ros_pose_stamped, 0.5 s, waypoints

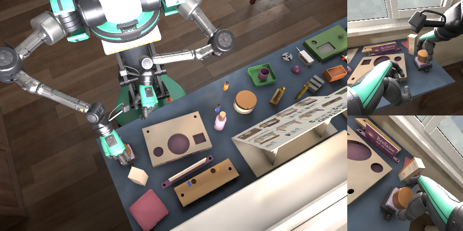R 562 -172 68, -1 -1 -100, 98 17 -1, 70, tips 15 4 124, 24 89 125, 6 89 125, -9 40 66, -21 39 60. L 426 -69 87, 12 -52 -84, -98 -21 -1, 16, tips 17 -25 106, 17 -68 107, 6 -44 74, -10 -40 66, -22 -39 59. Base. Camera 902 -12 1026, -40 8 -91, 30 95 -5
right_pose: {position: {x: 0.5624, y: -0.1721, z: 0.0683}, orientation: {x: 0.643, y: 0.766, z: -0.009, w: 0.000}}
right_gripper: {position: 0.0699}
right_thumb: {thumb_x: 0.0148, thumb_y: 0.0042, thumb_z: 0.1244}
right_index: {index_x: 0.0239, index_y: 0.0892, index_z: 0.1254}
right_middle: {middle_x: 0.0064, middle_y: 0.0891, middle_z: 0.1255}
right_ring: {ring_x: -0.0095, ring_y: 0.0402, ring_z: 0.0659}
right_little: {little_x: -0.0214, little_y: 0.0393, little_z: 0.0596}
left_pose: {position: {x: 0.4259, y: -0.0689, z: 0.0869}, orientation: {x: 0.746, y: -0.605, z: 0.219, w: 0.174}}
left_gripper: {position: 0.0157}
left_thumb: {thumb_x: 0.0171, thumb_y: -0.0254, thumb_z: 0.1060}
left_index: {index_x: 0.0173, index_y: -0.0684, index_z: 0.1074}
left_middle: {middle_x: 0.0062, middle_y: -0.0438, middle_z: 0.0743}
left_ring: {ring_x: -0.0102, ring_y: -0.0404, ring_z: 0.0659}
left_little: {little_x: -0.0217, little_y: -0.0391, little_z: 0.0595}
base: {forward: 0.0000, left: 0.0000, turn_left: 0.000}

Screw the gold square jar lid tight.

right_pose: {position: {x: 0.5633, y: -0.1731, z: 0.0685}, orientation: {x: 0.341, y: 0.940, z: -0.005, w: 0.000}}
right_thumb: {thumb_x: 0.0146, thumb_y: 0.0043, thumb_z: 0.1244}
right_index: {index_x: 0.0239, index_y: 0.0894, index_z: 0.1254}
right_middle: {middle_x: 0.0064, middle_y: 0.0893, middle_z: 0.1255}
right_little: {little_x: -0.0212, little_y: 0.0394, little_z: 0.0592}
left_pose: {position: {x: 0.4260, y: -0.0684, z: 0.0860}, orientation: {x: 0.746, y: -0.605, z: 0.218, w: 0.174}}
left_thumb: {thumb_x: 0.0171, thumb_y: -0.0253, thumb_z: 0.1057}
left_index: {index_x: 0.0171, index_y: -0.0680, index_z: 0.1074}
left_middle: {middle_x: 0.0063, middle_y: -0.0438, middle_z: 0.0745}
left_ring: {ring_x: -0.0102, ring_y: -0.0403, ring_z: 0.0662}
left_little: {little_x: -0.0214, little_y: -0.0391, little_z: 0.0596}
base: {forward: 0.0000, left: -0.0001, turn_left: 0.000}
